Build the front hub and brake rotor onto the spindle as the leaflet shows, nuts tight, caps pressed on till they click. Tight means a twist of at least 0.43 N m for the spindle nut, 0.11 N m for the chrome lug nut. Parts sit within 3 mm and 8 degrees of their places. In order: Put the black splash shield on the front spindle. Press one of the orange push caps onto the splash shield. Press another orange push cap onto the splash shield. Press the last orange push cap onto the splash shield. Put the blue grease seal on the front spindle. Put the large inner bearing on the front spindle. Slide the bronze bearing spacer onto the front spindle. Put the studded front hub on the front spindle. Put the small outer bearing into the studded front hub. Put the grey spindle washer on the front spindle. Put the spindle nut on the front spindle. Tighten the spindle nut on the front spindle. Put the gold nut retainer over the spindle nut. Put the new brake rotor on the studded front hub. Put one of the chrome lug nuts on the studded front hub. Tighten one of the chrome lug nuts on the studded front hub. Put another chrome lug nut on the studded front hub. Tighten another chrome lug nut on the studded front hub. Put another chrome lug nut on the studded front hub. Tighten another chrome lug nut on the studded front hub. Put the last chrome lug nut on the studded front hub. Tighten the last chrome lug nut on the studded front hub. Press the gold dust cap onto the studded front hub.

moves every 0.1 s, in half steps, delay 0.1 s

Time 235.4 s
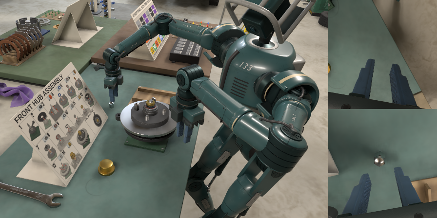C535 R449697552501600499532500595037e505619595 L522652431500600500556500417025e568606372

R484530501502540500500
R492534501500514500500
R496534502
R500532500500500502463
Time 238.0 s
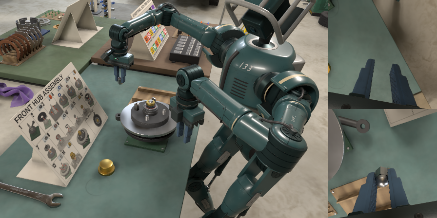C535 R461661537500600500402500521018e507606596 L522651431500600500556500417025e568607372

R539460461500398498500
R541470457498400498500e493486485
R546478453498400498500e491486483
R550486448498400500500e488492479
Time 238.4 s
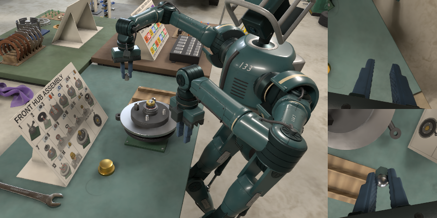C535 R470654528500600500414500449018e506603593 L522651431500600500556500417025e568606372

R552492446498398500500e486496477
R554498446500400498500e484494473
R554502444500400498500e481498466
R554506444498400500500e481500464
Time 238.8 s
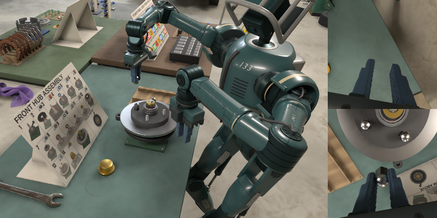C535 R481652517500600500472500404018e502602587 L522651431500600500556500417025e568606372

R554510446498400500500e481500462
R554514446498400500500e479504458
R554516446498400498500e479504454
R554520446500400498500
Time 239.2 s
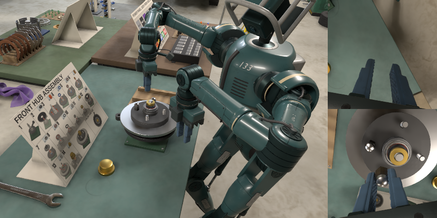C535 R492655505500600500544500410018e498603578 L522651431500600500556500417025e568606372

R552522446498402500500
R548526450498404500500
R541528459498414500500
R528530472500446500500
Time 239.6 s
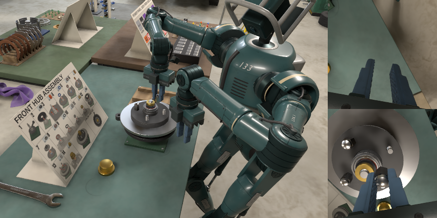C535 R503660494500600500592500461018e494606567 L522651431500600500556500417025e568606372

R513532487500478500500
R504522496
hold
hold
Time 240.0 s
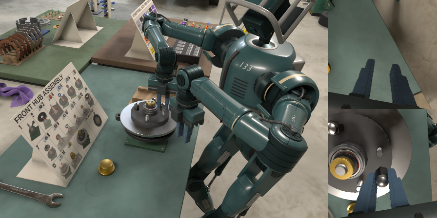C535 R506665491500600500597500477018e493609565 L522652431500600500556500417025e568606372

hold
R505502512e503494512
R508506525
R510508531
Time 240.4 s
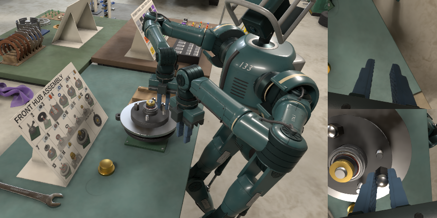C535 R506665493500600500597500477018e493608566 L522651430500600500556500417025e568606372

R508510529
R505508518
R502508506
R500510500
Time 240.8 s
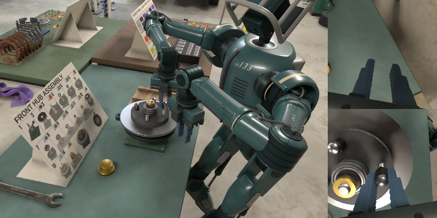C535 R508668498500600500597500477018e494610571 L522652431500600500556500417025e568606372

R500512500
R500512500
R500512500
R502508500
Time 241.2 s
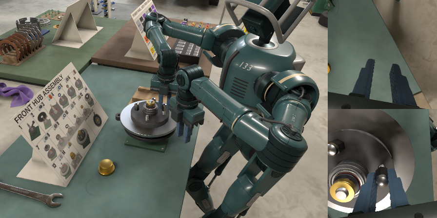C535 R508670497500600500597500477018e494611571 L522652431500600500556500417025e568606372

hold
hold
R500510500
R500518500
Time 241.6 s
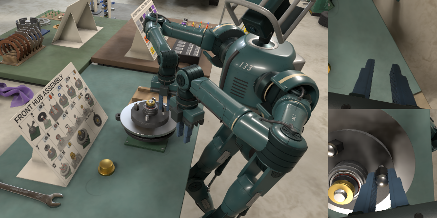C535 R508671497500600500597500477018e494611571 L522652431500600500556500417025e568606372

R500514500
hold
hold
R502502500500546498500
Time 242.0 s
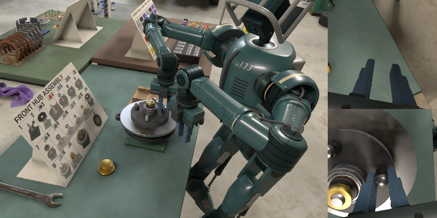C535 R508673497500600500597500477018e494612571 L522652431500600500556500417025e568606372

R502502502500594498500e502494500
R502502500502614500500
R502502500502616498500
R502502500500616498500
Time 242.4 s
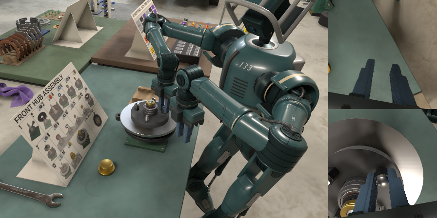C535 R508673497500600500555500416018e494611571 L522652431500600500556500417025e568606372

R502502500502614500500e500492500
R502502500502614498500
R502502500500618498500
R502502500502618498500e500492498
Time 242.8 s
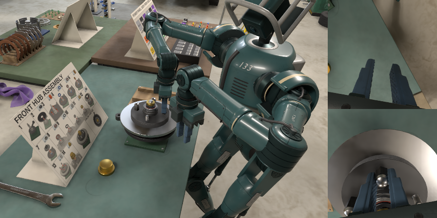C535 R507673498500600500474499403018e494610571 L522652431500600500556500417025e568606372

R502502500502614498500
R502502498502614500500
R502502498502616498500e500492496
R502502498502616498500
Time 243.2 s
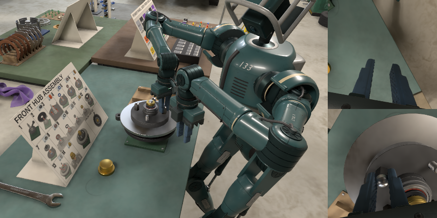C535 R508673498500600500411500455018e494608571 L522652431500600500556500417025e568606372

R502502498502616498500
R502502498502616498500
R502502498502616498500e500488496
R502502498502614498500
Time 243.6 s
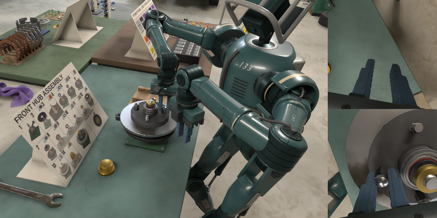C535 R508673498500600499407500538018e495607571 L522651431500600500556500417025e568606372

R500502498502614498500
R500502498502616498500
R500502498502616498500e500492496
R500502498502616498500
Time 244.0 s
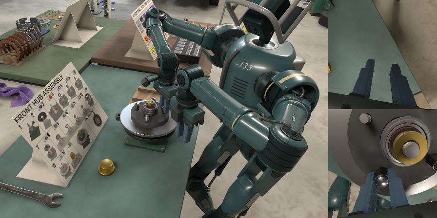C535 R508673498500600499466500594018e495605570 L522652431500600500556500417025e568606372

R500502500502616498500
R500502500502616498500e502486496
R500502500502614498500
R500502500502614498500
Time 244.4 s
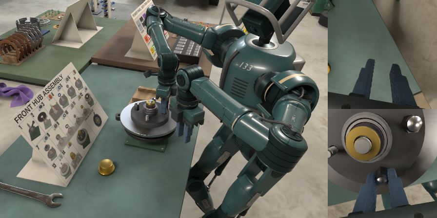C535 R508673497500600499548501588018e495603570 L522652431500600500556500417025e568606372

R500502500502608498500
R500502500502570498500
hold
hold
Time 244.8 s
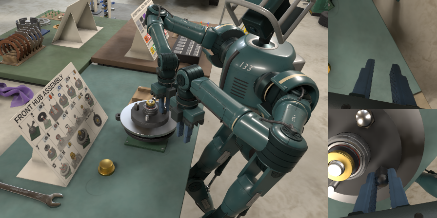C535 R508673497500600499585501552018e495602569 L522651431500600500556500417025e568606372

hold
R500502502500500498510
R500502502500500498507
hold
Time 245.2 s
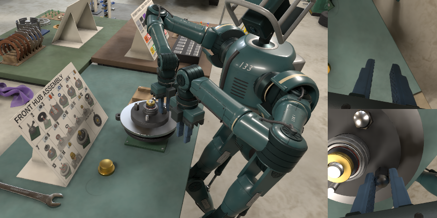C535 R508673498500600499586500552028e495602570 L522652431500600500556500417025e568606372

hold
R500494498500474500500
R500482498500426500500
R500476500500392500500e502494502
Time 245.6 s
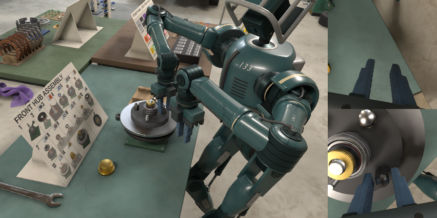C535 R508673497500600499577500563026e495602570 L522651431500600500556500417025e568606372

R500478502500382500500e502496504
R500486500498382500500e500504504
R500494500498380500500e500508502
R500500500498382500500
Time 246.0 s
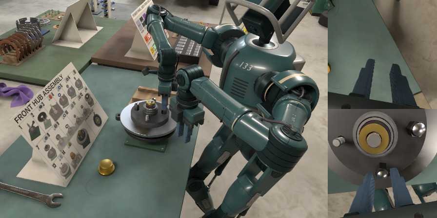C535 R508669497500600500492500600025e495603571 L522652431500600500556500417025e568606372

R500500500500380500500
R500500500500382500500
R500500500498382500500
R500500500498382500500e498510502
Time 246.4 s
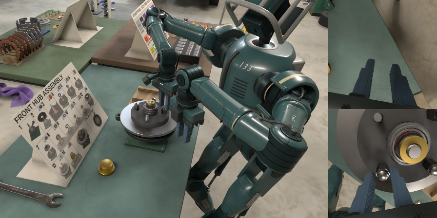C535 R508669497500600500418500558025e495606571 L522651431500600500556500417025e568606372

R500500500498382500500
R500500500498380500500
R500502500500380500500e498510500
R500500500500382500500
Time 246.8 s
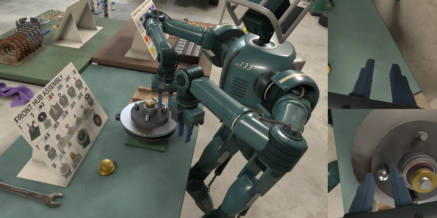C535 R508669498500600500401500485025e495608571 L522652431500600500556500417025e568606372

R500500500498380500500
R500500500498384500500e500506502
R500500500500382500500
R500500500500382500500
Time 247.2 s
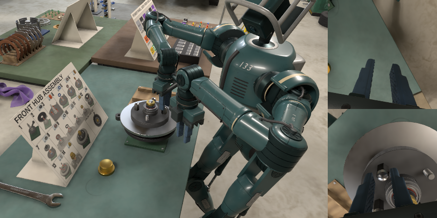C535 R508669498500600500458500409025e494610571 L522651431500600500556500417025e568606372

R500500500498382500500
R500504500498382500500e500506500
R500510500500380500500
R500518498500382500500
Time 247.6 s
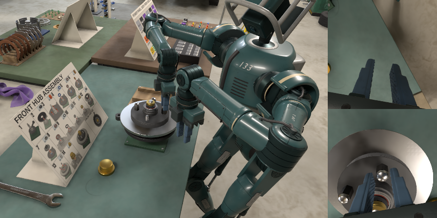C535 R508669498500600500531500405025e494611571 L522651431500600500556500417025e568606372

R500524500500380500500
R502522500500406500500
R502510500500454500500
R500502500500488500475
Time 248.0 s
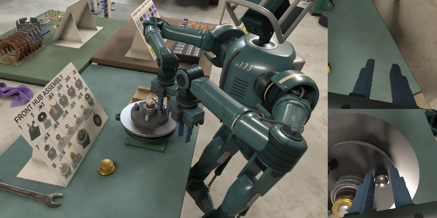C535 R508673497500600500588500452025e493616571 L522651431500600500556500417025e568606372

hold
R498500500
hold
hold
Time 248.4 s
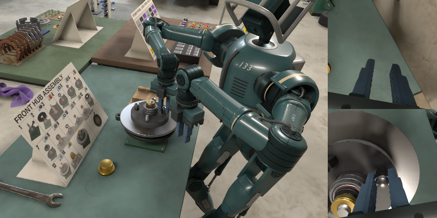C535 R508673498500600500588500452018e494616571 L522651431500600500556500417025e568606372

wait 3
R500500498500548500500e500494502
R500500498500596500500
R500500498500618500500
R500500500500618500500e502490502
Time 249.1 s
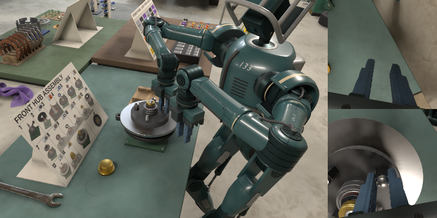C535 R508673498500600500558500419018e494615571 L522652431500600500556500417025e568606372

R500500500500618500500
R500500500502618500500
R500500500502618500500
R500500500502620500500
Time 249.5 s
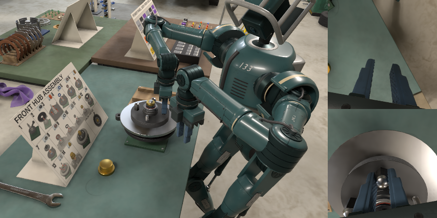C535 R508673498500600500475500403018e494614571 L522651431500600500556500417025e568607372

R500500500502618500500e500488498
R500500500502618498500
R500500500502618498500
R502500500502618498500
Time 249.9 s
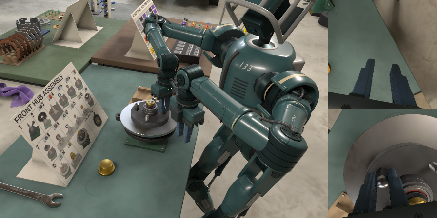C535 R508674498500600499415499447018e494612571 L522651431500600500556500417025e568606372

R502500500502618498500
R502500500502618498500e500490496
R502500500502618498500
R502500500502618498500
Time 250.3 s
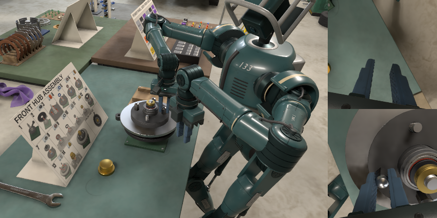C535 R508674498499600499409500541018e494611571 L522651431500600500556500417025e568606372

R502500500502616498500
R502500500502618498500e500490498
R502500500502618496500
R502500500500618496500
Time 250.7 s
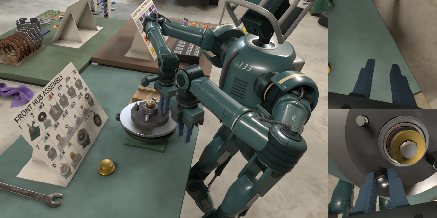C535 R508674498499600500472500596018e494610571 L522652431500600500556500417025e568607372

R502500500500620498500
R502500500500618498500
R502500500500618498500e502488498
R502500500500610498500
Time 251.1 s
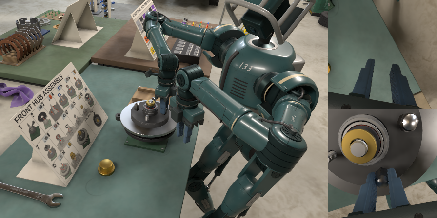C535 R508674498499600500547501588018e494609571 L522652431500600500556500417025e568607372

R502500500500570498500
hold
R502500500500504498500
hold
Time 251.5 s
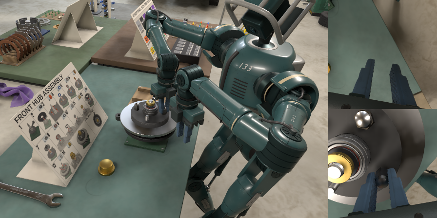C535 R508674498499600500585501553018e494607570 L522652431500600500556500417025e568607372

R502500500500500498510
R502500500500500498507
hold
hold
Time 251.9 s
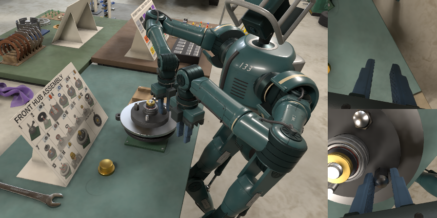C535 R508674498500600500585500552025e494608570 L522651431500600500556500417025e568607372

R498498500500492500500
R500488500500452500500
R500478500500408500500
R500478500498386500500
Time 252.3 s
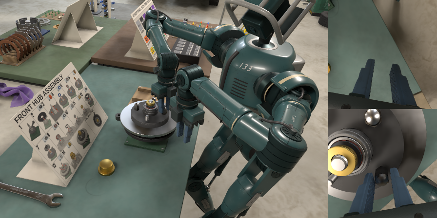C535 R508672498500600500570500571025e494608570 L522652431500600500556500417025e568607372

R500482500498382500500
R500492500500382500500e500498500
R500498500500380500500
R500500500498382500500
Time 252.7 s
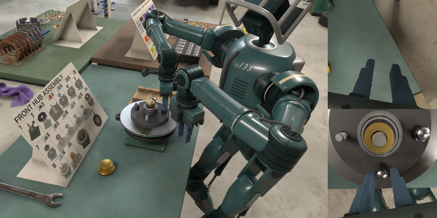C535 R508669498500600500480500598025e495608571 L522652431500600500556500417025e568607372

R500500500498382500500
R498500500500382500500
R500500500500382500500e498504498
R500500500498382500500
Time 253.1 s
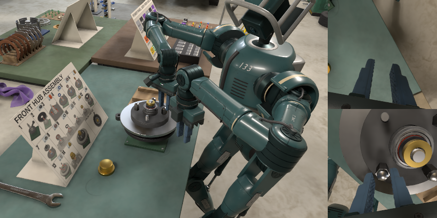C535 R508669498500600500412500548025e494610571 L522651431500600500556500417025e568606372

R500500500498380500500
R500500500500382500500
R500500500500382500500
R500500500498382500500e500506500
